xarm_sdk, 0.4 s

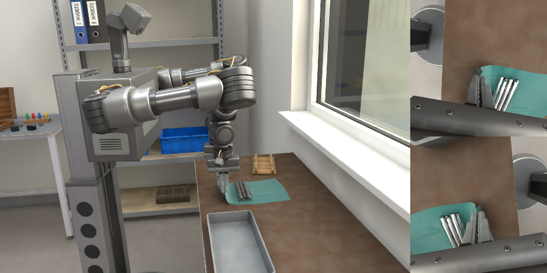R 392 -66 56, 0 0 -100, -99 -13 0, 2. L 369 71 61, 0 0 -100, 99 12 0, 2. Base. Camera 447 -1153 581, -10 95 -29, 99 9 -5
right.set_servo_cartesian([392.2, -65.7, 56.4, -179.7, 0.0, -82.5])
right.set_gripper_position(15)
left.set_servo_cartesian([368.7, 71.5, 60.9, 180.0, 0.0, 97.2])
left.set_gripper_position(14)
base.move(0.0, 0.0, 0.0)

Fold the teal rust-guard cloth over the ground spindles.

right.set_servo_cartesian([432.2, -60.0, 83.0, -179.7, 0.0, -82.6])
right.set_gripper_position(0)
left.set_servo_cartesian([412.2, 76.7, 88.9, 180.0, -0.1, 97.2])
left.set_gripper_position(0)
